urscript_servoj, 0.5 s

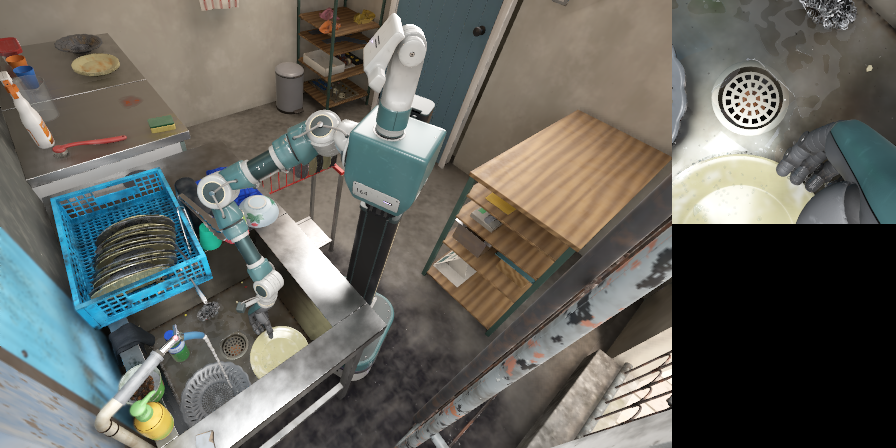R joints 53 43 -118 93 -148 46 11, 393 -169 91, 30 53 -79, -9 -81 -58, 52, tips 15 14 125, 20 80 125, 4 81 125, -12 81 122, -28 83 109. Torso joints 733. Base. Camera 771 194 1251, -61 -26 -75, -48 87 9
servoj([0.9254, 0.7562, -2.0585, 1.6212, -2.5907, 0.8106, 0.1987])
rq_move(118)
set_thumb([0.015, 0.014, 0.125])
set_index([0.020, 0.080, 0.125])
set_middle([0.004, 0.081, 0.125])
set_ring([-0.012, 0.081, 0.122])
set_little([-0.028, 0.083, 0.109])
set_torso([0.733])
set_base([0.000, 0.000, 0.0000])

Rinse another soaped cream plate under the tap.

servoj([0.8133, 0.6531, -1.9922, 1.4917, -2.6112, 0.9797, 0.4184])
rq_move(117)
set_index([0.021, 0.080, 0.125])
set_base([0.000, 0.000, 0.0003])
